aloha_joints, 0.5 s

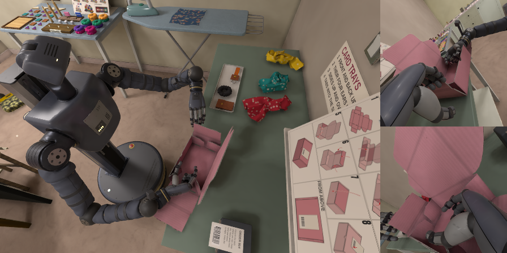R joints 16 25 -12 106 85 -42 41, 553 -83 865, 1 100 -5, 100 -1 -2, 33, tips 27 13 125, 17 79 126, 6 44 69, -10 41 61, -21 41 55. L joints 44 33 -15 102 90 -86 -32, 523 140 909, 10 -37 -92, -25 89 -38, 53, tips 15 -14 125, 21 -85 126, 4 -80 126, -12 -81 121, -27 -83 109. Torso joints 533. Base. Camera 678 -343 1605, -19 53 -83, 96 27 -6
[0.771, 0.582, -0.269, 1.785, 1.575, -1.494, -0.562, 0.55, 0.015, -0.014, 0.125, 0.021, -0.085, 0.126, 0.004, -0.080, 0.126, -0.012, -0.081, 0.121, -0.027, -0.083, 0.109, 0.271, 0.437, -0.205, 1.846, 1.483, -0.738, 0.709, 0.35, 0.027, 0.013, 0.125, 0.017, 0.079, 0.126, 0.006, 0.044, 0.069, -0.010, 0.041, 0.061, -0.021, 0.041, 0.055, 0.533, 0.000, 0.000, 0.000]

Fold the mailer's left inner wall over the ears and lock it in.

[0.935, 0.511, -0.456, 1.666, 1.511, -1.634, -0.656, 0.48, 0.015, -0.020, 0.124, 0.021, -0.080, 0.126, 0.004, -0.077, 0.126, -0.012, -0.079, 0.121, -0.027, -0.080, 0.109, 0.258, 0.419, -0.205, 1.824, 1.505, -0.728, 0.662, 0.50, 0.015, 0.004, 0.125, 0.015, 0.090, 0.126, 0.006, 0.044, 0.066, -0.010, 0.041, 0.058, -0.021, 0.041, 0.054, 0.532, 0.000, 0.000, 0.000]
